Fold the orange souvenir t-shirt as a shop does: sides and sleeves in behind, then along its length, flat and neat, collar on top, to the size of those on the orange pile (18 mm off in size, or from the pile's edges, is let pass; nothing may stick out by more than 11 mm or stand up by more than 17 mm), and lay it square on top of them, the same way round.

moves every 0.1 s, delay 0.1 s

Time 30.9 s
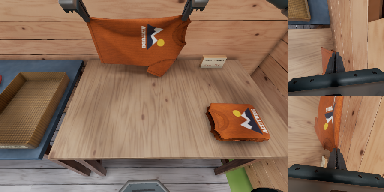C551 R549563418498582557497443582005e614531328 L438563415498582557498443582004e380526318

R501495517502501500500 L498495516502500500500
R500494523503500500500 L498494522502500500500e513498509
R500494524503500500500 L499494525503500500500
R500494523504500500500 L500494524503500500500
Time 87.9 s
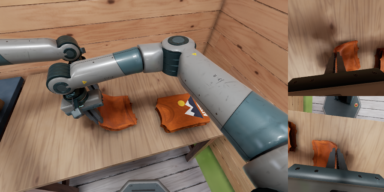C551 R456629322513599503404513475007e531557339 L446629360513599503596487525007e369544312

R521471500500500502500 L520471500500500502500e516482513
R521471499e522490506 L521471500500500502500
R521470500499500502500e524489506 L521469500500501502500
R522470499 L522470499499501502500
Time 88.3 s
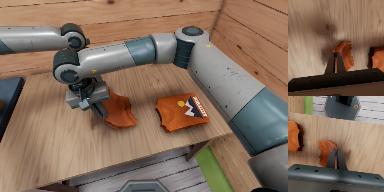C551 R463620322510599503404510475007e539553342 L453620361510599503596489526007e375538317

R521469499499500501500e523479505 L521469499e511491508
R521469498499501501500e523468503 L522469499499500502500e520482512
R522469498499501502500e524467502 L523469498500501502500
R523469497 L524469498500501503500
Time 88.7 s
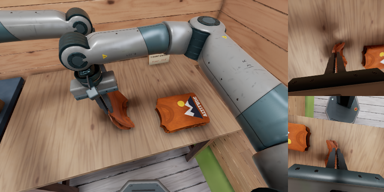C551 R470609322508600502403508475007e548543343 L461609361508600502596491525007e382531321

R524472497499501502500 L525471497
R524473497499501502500 L525473498499501502500
R525475497499501502500 L526475497499501502500
R526476497500501502500 L527476497499501503500
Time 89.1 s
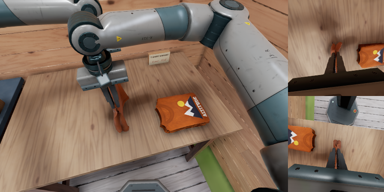C551 R478599322505600501403505476007e558537343 L469599360506600501597494524007e390525325

R528477496500501502500 L528477496
R528478494499500502500 L529478495500500503500e530483510
R529480494499500502500 L529479494500501502500e530484509
R528482494 L529481494500501502500e532485509
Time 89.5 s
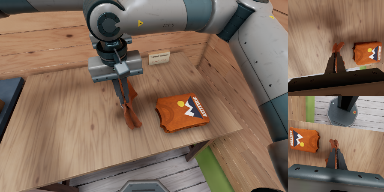C551 R488591320502600501403502477007e569533342 L479591359502600501597498523007e400519328

R528484495499501501500 L529484495500501502500
R527487495499501501500 L529487496
R527490496 L528490497
R526493497500501500500 L527492497500501500500
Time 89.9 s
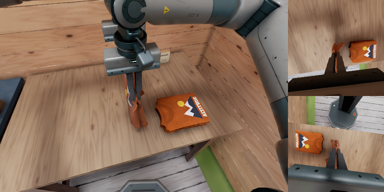C551 R498585319500600500403500478007e579531341 L489585358500600501597500523007e410515331

R525494498 L525494498
R524495498 L524495498
R523496498 L523496498e524497505
R522496498500501500500 L523496499500501500500e523497504
